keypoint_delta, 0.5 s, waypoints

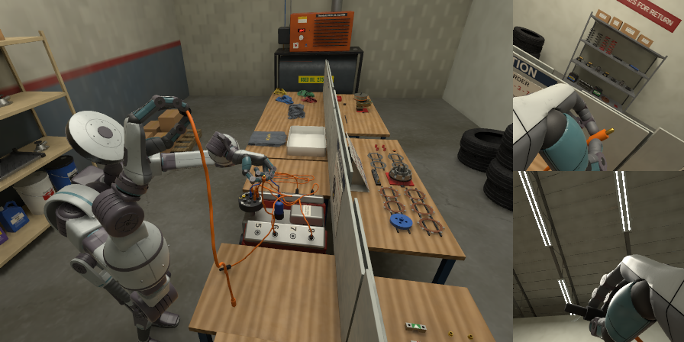R -173 200 579, 80 -26 55, -21 -97 -15, 12, tips 21 44 152, 35 76 155, 9 76 154. L 1 572 858, 29 50 -82, -94 0 -33, 0, tips 24 -48 132, 26 -76 135, 9 -56 78. Base. Camera 1148, -2 52 85, 100 4 0

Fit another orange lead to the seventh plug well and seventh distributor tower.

R500500500497489498502512502t505531487i496480492m499486494 L649630471463548528473547525t502490495i502511494m500500500 B500500500
